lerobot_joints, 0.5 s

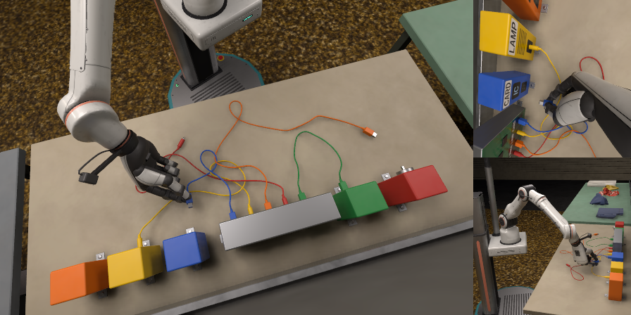R joints 51 41 82 19 60 46, 628 -436 896, 73 52 -44, -20 -46 -87, 0, tips 34 74 169, 32 102 183, 9 62 105, -14 57 94, -30 56 85. Torso joints 479. Base. Camera 815 -380 1510, -29 16 -94, 60 80 -4
{"j1.pos": 51.4, "j2.pos": 40.6, "j3.pos": 81.9, "j4.pos": 19.3, "j5.pos": 59.8, "j6.pos": 46.2, "grip.pos": 0, "thumb_x.pos": 34.2, "thumb_y.pos": 73.6, "thumb_z.pos": 169.0, "index_x.pos": 32.2, "index_y.pos": 101.9, "index_z.pos": 182.6, "middle_x.pos": 9.2, "middle_y.pos": 61.6, "middle_z.pos": 105.3, "ring_x.pos": -13.8, "ring_y.pos": 57.1, "ring_z.pos": 93.7, "little_x.pos": -30.4, "little_y.pos": 55.9, "little_z.pos": 84.6, "t1.pos": 479.0, "forward.pos": 0.0, "left.pos": 0.0, "turn_left.pos": 0.0}

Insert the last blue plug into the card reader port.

{"j1.pos": 54.9, "j2.pos": 43.8, "j3.pos": 77.8, "j4.pos": 21.5, "j5.pos": 67.8, "j6.pos": 41.3, "grip.pos": 0, "thumb_x.pos": 33.6, "thumb_y.pos": 77.6, "thumb_z.pos": 167.1, "index_x.pos": 31.6, "index_y.pos": 93.7, "index_z.pos": 181.5, "middle_x.pos": 9.1, "middle_y.pos": 62.0, "middle_z.pos": 105.5, "ring_x.pos": -13.9, "ring_y.pos": 57.2, "ring_z.pos": 93.8, "little_x.pos": -30.0, "little_y.pos": 56.0, "little_z.pos": 84.3, "t1.pos": 479.0, "forward.pos": -0.1, "left.pos": 0.1, "turn_left.pos": 0.0}
